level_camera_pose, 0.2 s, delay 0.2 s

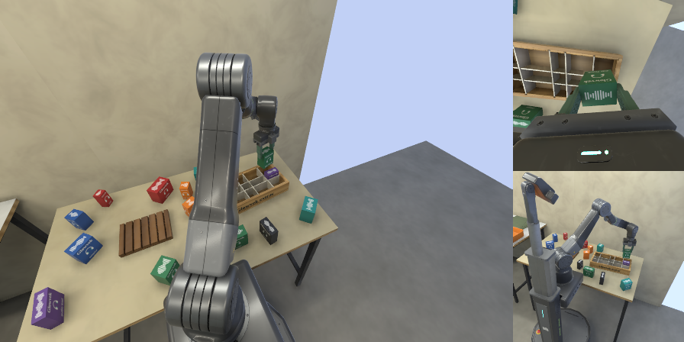R 41 586 722, -1 100 1, 73 0 68, 62. Base. Camera 769, 0 70 72, 100 0 0
R510646431499600501573500568062 B500500500

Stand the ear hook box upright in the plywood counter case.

R523651417500600501585500552060
